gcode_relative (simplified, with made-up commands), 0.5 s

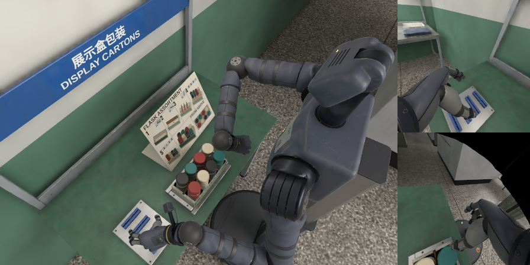R 269 -57 1047, 19 -24 -95, -79 -62 -1, 59, tips 15 -3 125, 15 96 126, 6 44 74, -10 41 64, -22 39 58. L 416 420 1052, 58 -28 -77, -43 -90 0, 86, tips 15 3 124, 24 -97 126, 7 -97 125, -10 -40 66, -22 -39 60. Base. Camera 178 531 2024, 23 -48 -85, -87 -49 4

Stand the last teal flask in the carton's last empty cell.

T1 G91 G1 X-32.1 Y-27.4 Z20.3 A0.0 B0.0 C0.0 S58.4
T1 M100 (ring) 0.0 -1.1 1.9
T1 M100 (little) -0.2 -0.1 1.5
